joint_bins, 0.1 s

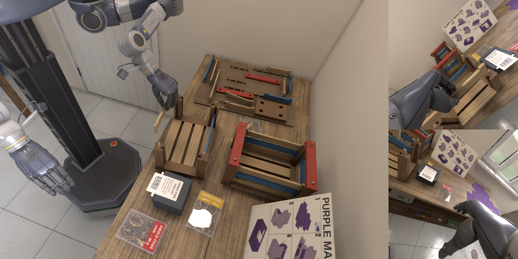R joints 83 28 -77 139 27 -103 18, 357 -235 193, 0 0 -100, 100 0 0, 96, tips 15 -12 123, 21 106 124, 4 106 125, -13 107 122, -28 104 102. L joints 48 96 -92 121 55 -81 87, 459 160 236, 3 1 -100, -99 -16 -3, 3, tips 15 -37 124, 21 -56 126, 5 -54 125, -13 -50 122, -28 -52 110. Torso joints 576. Base. Camera 841 -274 826, -31 54 -78, 82 57 6

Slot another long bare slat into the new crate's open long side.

128 128 128 128 128 128 128 255 128 128 128 128 128 128 128 128 128 128 128 128 128 128 128 127 127 127 125 127 129 127 0 128 128 128 128 128 128 128 128 128 128 128 128 128 128 128 128 128 128 128
